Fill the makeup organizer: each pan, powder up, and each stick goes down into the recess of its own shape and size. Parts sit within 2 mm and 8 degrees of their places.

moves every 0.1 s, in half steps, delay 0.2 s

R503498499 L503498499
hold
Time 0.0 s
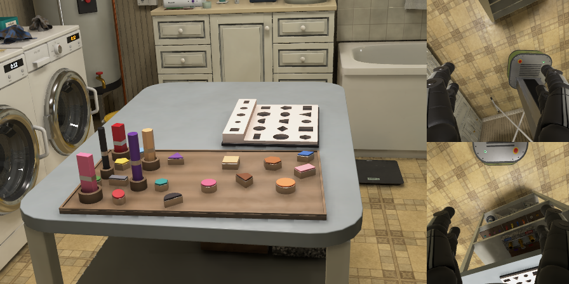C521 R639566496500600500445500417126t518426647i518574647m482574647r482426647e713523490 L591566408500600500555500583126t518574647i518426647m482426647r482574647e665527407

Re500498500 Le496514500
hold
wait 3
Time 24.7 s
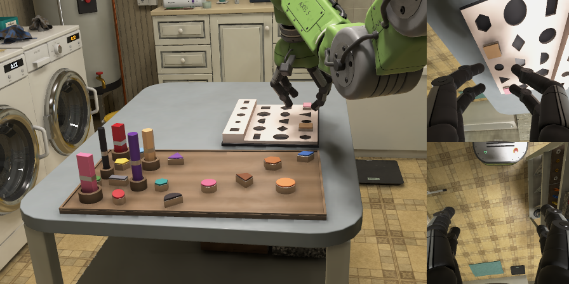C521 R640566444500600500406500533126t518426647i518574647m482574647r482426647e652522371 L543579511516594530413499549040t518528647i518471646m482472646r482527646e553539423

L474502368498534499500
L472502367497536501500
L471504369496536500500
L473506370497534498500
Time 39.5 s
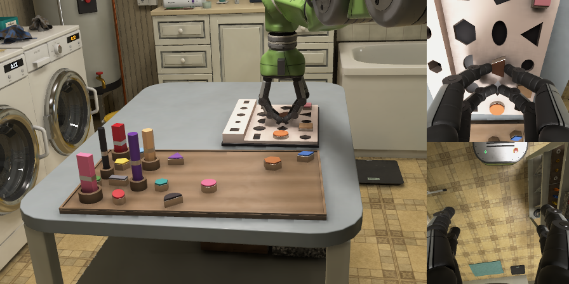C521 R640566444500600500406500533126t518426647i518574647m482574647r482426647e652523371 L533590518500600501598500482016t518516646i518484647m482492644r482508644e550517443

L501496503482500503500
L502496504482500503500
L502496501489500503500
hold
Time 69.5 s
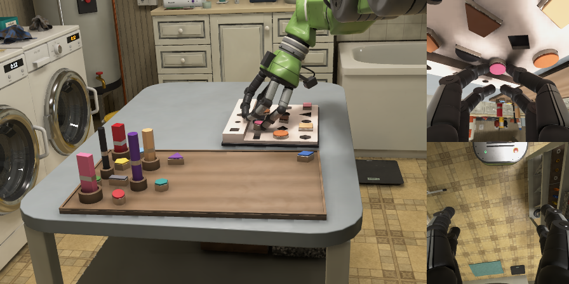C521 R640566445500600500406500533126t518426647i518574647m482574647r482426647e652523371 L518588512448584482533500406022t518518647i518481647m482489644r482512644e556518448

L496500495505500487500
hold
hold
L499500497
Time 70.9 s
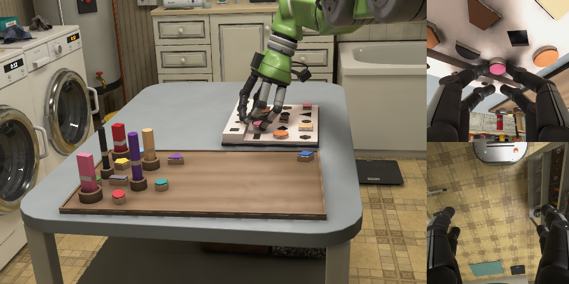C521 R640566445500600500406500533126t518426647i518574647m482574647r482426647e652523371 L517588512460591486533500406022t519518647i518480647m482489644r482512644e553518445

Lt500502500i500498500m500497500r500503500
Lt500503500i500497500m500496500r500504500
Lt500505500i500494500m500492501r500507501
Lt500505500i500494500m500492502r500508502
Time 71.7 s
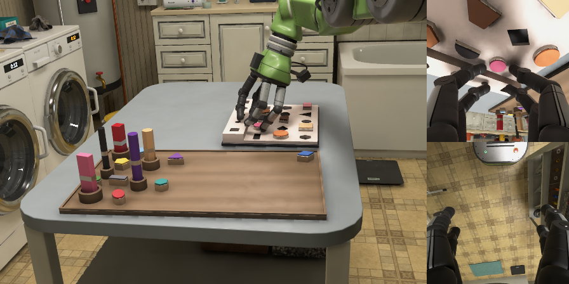C521 R640566445500600500406500533126t518426647i518574647m482574647r482426647e652523371 L516588512460591486533500406034t518524646i518474646m482479646r482521646e553518445

Lt500499500i500502500m500502500r500498500
Lt500495498i500508498m500507498r500493498
Lt500495499
L502488497t500495499
L503466495500498500500t500502502i500498502m500494502r500506502
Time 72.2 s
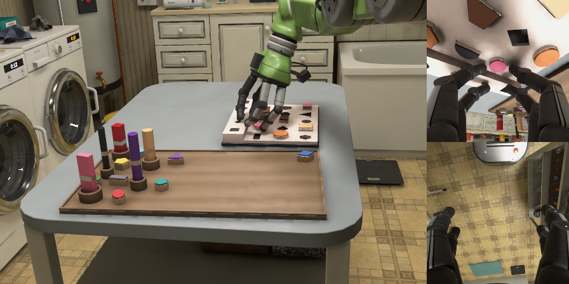C521 R640566445500600500406500533126t518426647i518574647m482574647r482426647e652523371 L516589512460591486533500406029t518522645i518477645m482481645r482519645e553519445

L509448482500494500500r500507502
L512452472500490500500t500503501
L509474477
hold
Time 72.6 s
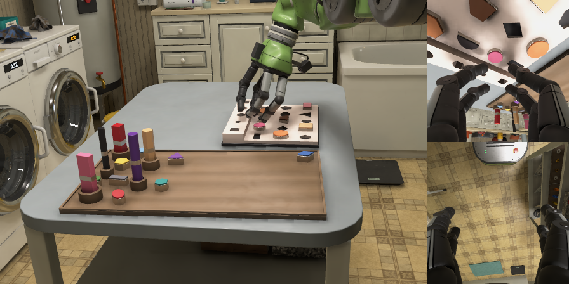C521 R640566445500600500406500533126t518426647i518574647m482574647r482426647e652523371 L517582510460591486536501407030t518523647i518477647m482478647r482522646e553517443

hold
L508490484500494500500t500499500i500502500m500501500r500499500
L518480462498488499500t500497499i500505499m500505499r500496499
L531478428498478499500t500494498i500508497m500508497r500492498
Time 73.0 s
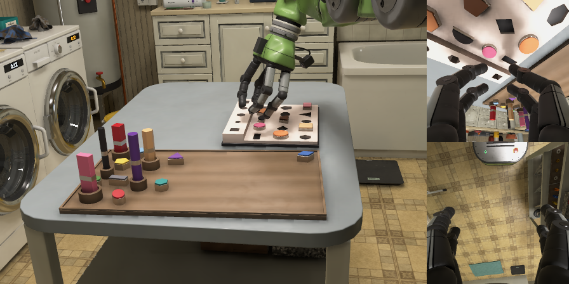C521 R640566445500600500406500533126t518426647i518574647m482574647r482426647e652523371 L518580508461591484538500407031t518523647i518477647m482477647r482523646e554516441

L544484403500468500500t500499500i500499500m500501500r500499500
L551496384500462500500i500497501m500497501r500502501
L553504380497460501500e516502419
L547514393496462500500e513514428
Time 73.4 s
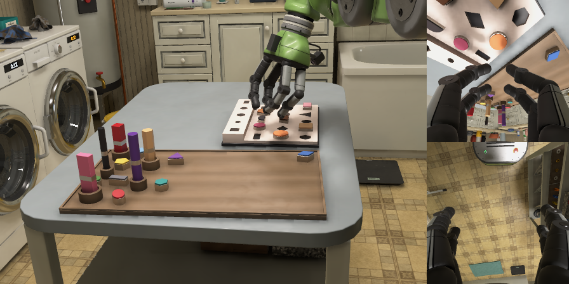C521 R640566445500600500406500533126t518426647i518574647m482574647r482426647e652523371 L525576493464591479553501415023t518520646i518481646m482481646r482519646e556516431

L540522414496468500500t500501500e509522442
Re499500502 L526530441498478499500e505528461
Re500496500 L516530465498486499500e503522479
L508518484
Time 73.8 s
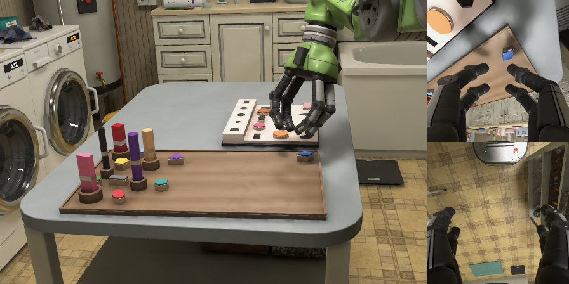C521 R640566444500600500406500533126t518426647i518574647m482574647r482426647e652523371 L535580472470591470571501430027t518522646i518478647m482478647r482521647e559519415

L502506492
hold
hold
L500508496
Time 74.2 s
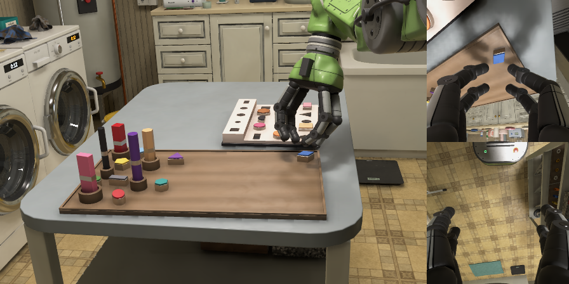C521 R640566445500600500406500533126t518426647i518574647m482574647r482426647e652523371 L536583470472591469574500433027t518522646i518478647m482478647r482521647e559522412

L500518496
L501518498
L501512498
L501510498
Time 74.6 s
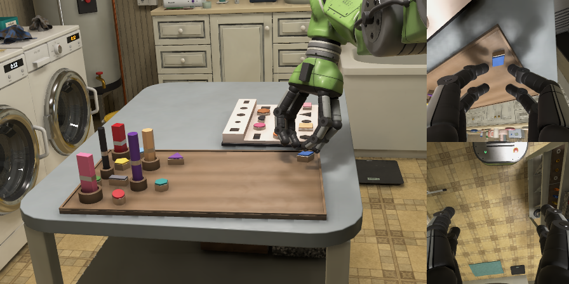C521 R640566445500600500406500533126t518426647i518574647m482574647r482426647e652523371 L536586469472591468574500433027t518522646i518478647m482478647r482521647e559523412

L502512497
L501510498
L501508498
hold
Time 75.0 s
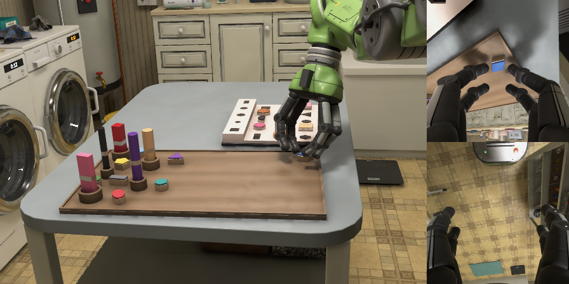C521 R640566445500600500406500533126t518426647i518574647m482574647r482426647e652523371 L536588469472591468574500433027t518522646i518478647m482478647r482521647e559524412

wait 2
Lt500498500i500503500m500503500r500497500
Lt500492500i500509500m500508500r500492500
Lt500499500i500502500m500502500r500498500
Lt500495499i500508498m500508498r500493498
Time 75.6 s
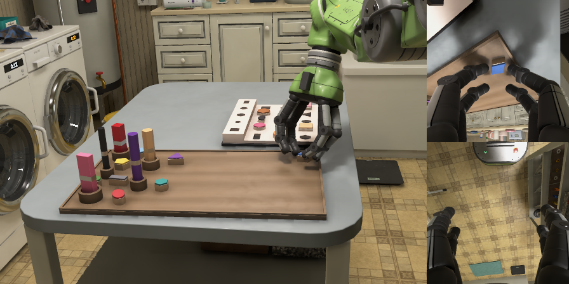C521 R640566445500600500406500533126t518426647i518574647m482574647r482426647e652523371 L536589469472591468574500433027t518522646i518479647m482479647r482521647e559524412

Lt500500501i500501500m500504500r500496500
Lt500501500m500504500
Lt500499500m500500501r500500501
Lt500496499i500506498m500503499r500497499
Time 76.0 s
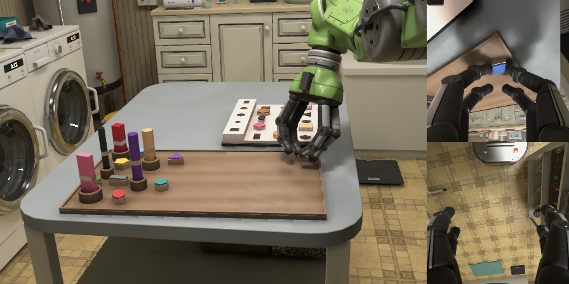C521 R640566445500600500406500533126t518426647i518574647m482574647r482426647e652523371 L536589469472591468574500433017t518517647i518484646m482486646r482514646e559524412

L499496497t500493498i500509497m500506497r500494497
L500480500500502500500i500509497m500506497
L500462504500508500500t500494498
L497448517500526500500
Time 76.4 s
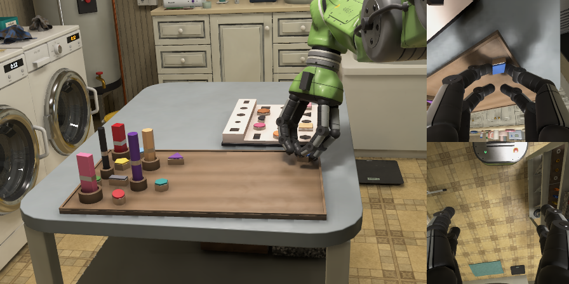C521 R640566445500600500406500533126t518426647i518574647m482574647r482426647e652523371 L536589469472591468574500433016t518517647i518485647m482489645r482511645e559524412

L493446531500546500500m500501500
L491456546500564500500
L489470557500576500500
L489484561500582500500
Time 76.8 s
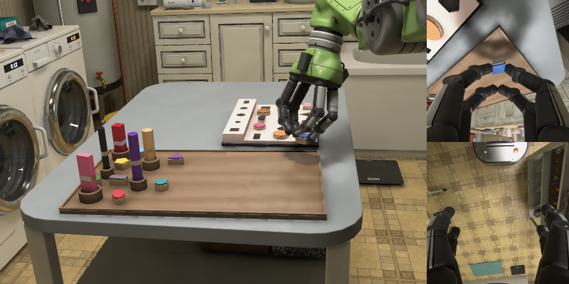C521 R640566445500600500406500533126t518426647i518574647m482574647r482426647e652523371 L535581472468591472565500424015t518516646i518485647m482492644r482508644e560522412

L489492561502582501500
L492498560502582501500
L492498560502584501500
L494500561502584501500
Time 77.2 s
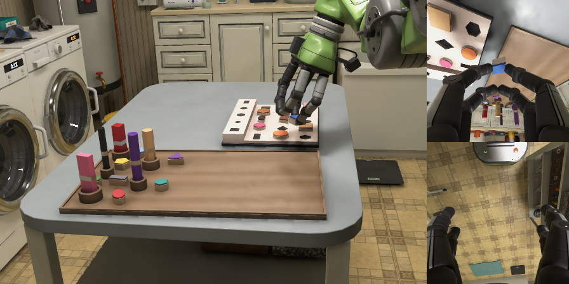C521 R640566445500600500406500533126t518426647i518574647m482574647r482426647e652523371 L532576486458591495510499400015t518516646i518485647m482493644r482508644e561528413

L495504560502584501500
L495508560503582499500
L494514557503580499500
L495522551503570499500
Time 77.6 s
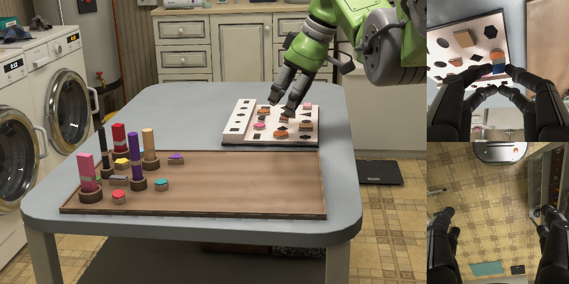C521 R640566445500600500406500533126t518426647i518574647m482574647r482426647e652523371 L531576500463591519452499412015t518516646i518485647m482493644r482508644e560532412

L499528541503558499500
L500530528503542499500
L500528516501526498500
L501518505500512500500
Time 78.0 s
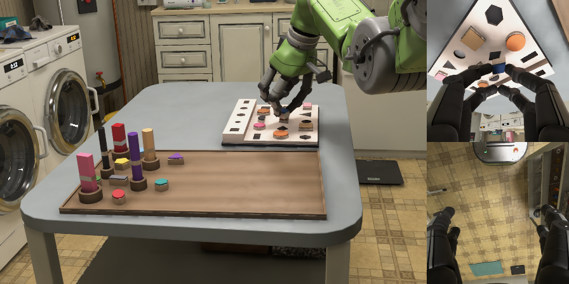C521 R640566445500600500406500533126t518426647i518574647m482574647r482426647e652523371 L531581512477591535416499446015t518516646i518485647m482493644r482508644e557535414

hold
hold
hold
L500506500488500493500e492476525
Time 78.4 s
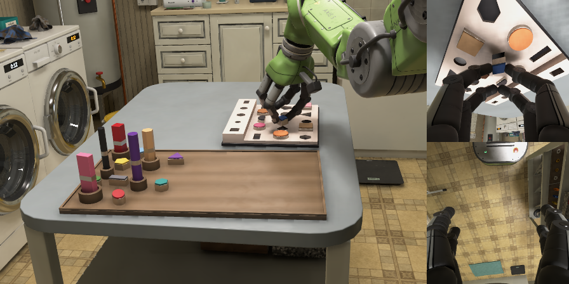C521 R640566445500600500406500533126t518426647i518574647m482574647r482426647e652523371 L531585514481591537410499457015t518516646i518485647m482493644r482508644e557536415

L498514503478498487500
L497514505481498489500
L500514500487500495500
L500504500
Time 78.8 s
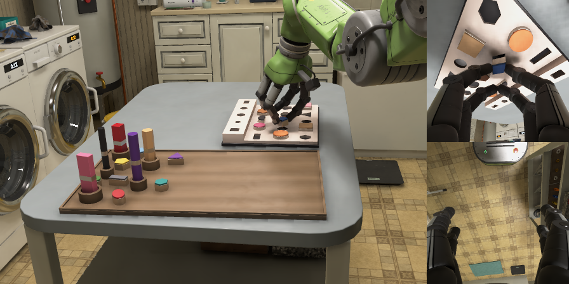C521 R640566444500600500406500533126t518426647i518574647m482574647r482426647e652522371 L531586515485594531410500457015t518516646i518485647m482493644r482508644e555532420

L499498502500500500500
L501498498508500502500
L503498495515500506500
L503500490520500510500
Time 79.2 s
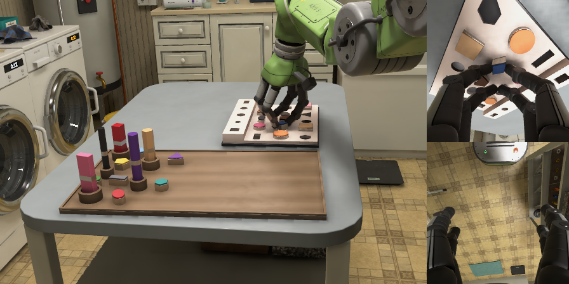C521 R640566445500600500406500533126t518426647i518574647m482574647r482426647e652522371 L530589515488596525410500456015t518516646i518485647m482493644r482508644e554531424

L503498490520500510500
L504498493513500505500
hold
hold
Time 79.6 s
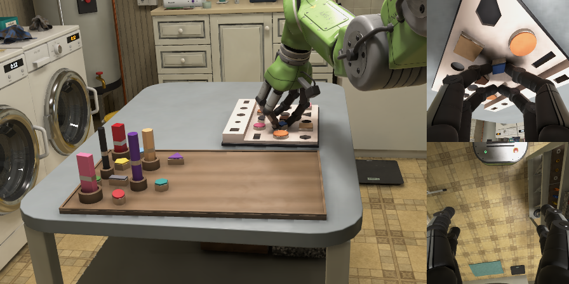C521 R640566445500600500406500533126t518426647i518574647m482574647r482426647e652522371 L531588514483592536410500456015t518516646i518485647m482493644r482508644e556535416

hold
Lt500496498i500506498
Lt500499499i500502499
Lt500501500i500499500m500499500r500501500
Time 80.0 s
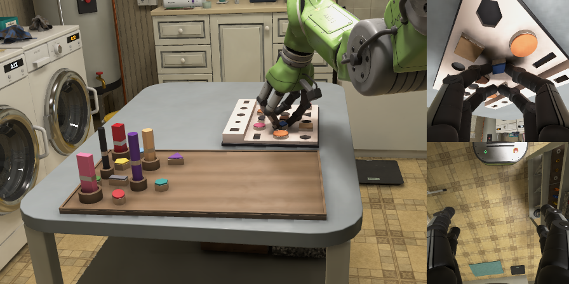C521 R640566445500600500406500533126t518426647i518574647m482574647r482426647e652522371 L531588514482591538410500457015t518516646i518485647m482493644r482508644e557535415

Lt500501500i500498500m500498500r500502500
Lt500502500i500498500m500497500r500503500
Lt500502500i500497500m500497500r500503500
Lt500504500i500496500m500496500r500504500
Lt500504500i500495500
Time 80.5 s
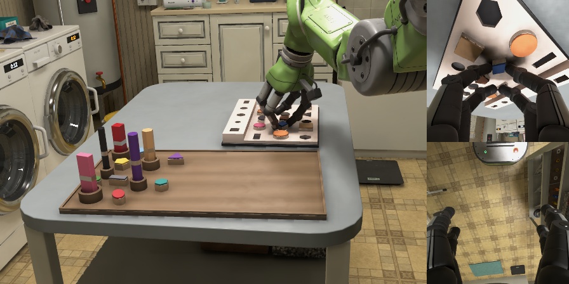C521 R640566445500600500406500533126t518426647i518574647m482574647r482426647e652522371 L531588514482591538410500457019t518518646i518483646m482491644r482509644e557535415

Lt500504500i500496500
Li500498500
Lt500501500i500500501
Lt500499500i500501500
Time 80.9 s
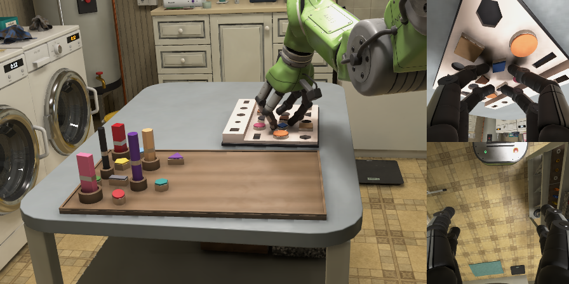C521 R640566445500600500406500533126t518426647i518574647m482574647r482426647e652522371 L531588514482591538410500457026t518522646i518479646m482488644r482513644e557535415

hold
L499498497t500498500
L499494497t500498500
L498476496
L492456493500502500500m500495501r500504501
L470436480497508501500m500494502r500506502
L446426465494514499500m500494502r500506502
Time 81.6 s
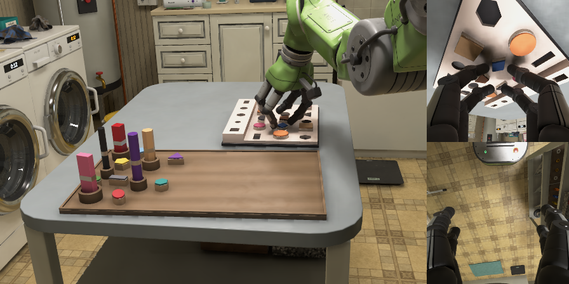C521 R640566445500600500406500533126t518426647i518574647m482574647r482426647e652522371 L531587514482591538410501457025t518521646i518479646m482487644r482513644e556535414

L419432449492520498500m500496501
L399446439490526497500m500497501r500503501
L390462434490528497500
L387470435489530498500
